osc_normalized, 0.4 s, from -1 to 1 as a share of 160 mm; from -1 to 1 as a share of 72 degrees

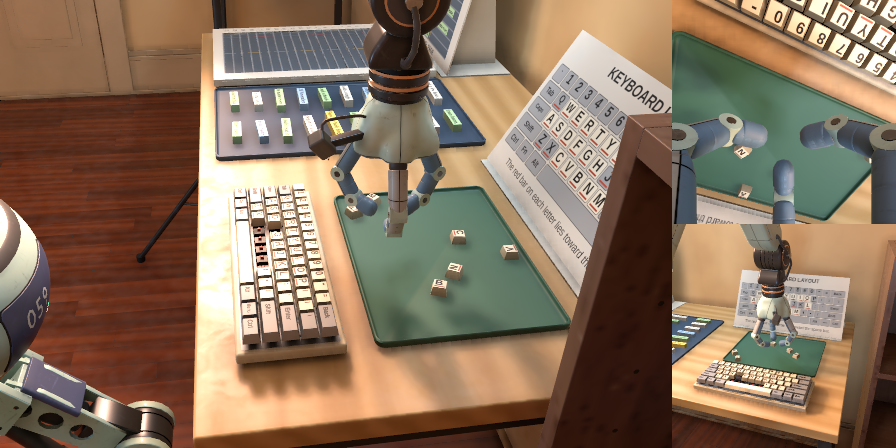R 447 -10 69, -1 0 -100, 5 100 0, 30, tips 0 -23 133, 19 12 133, -20 11 132. Base. Camera 325 -637 480, 8 83 -55, 100 -9 1

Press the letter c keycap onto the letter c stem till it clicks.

[0.494, 0.193, -0.138, 0.000, -0.003, -0.034, 0.58, 0.000, 0.006, 0.000, 0.000, 0.000, 0.000, 0.000, 0.000, 0.000, 0.000, 0.000, 0.000]
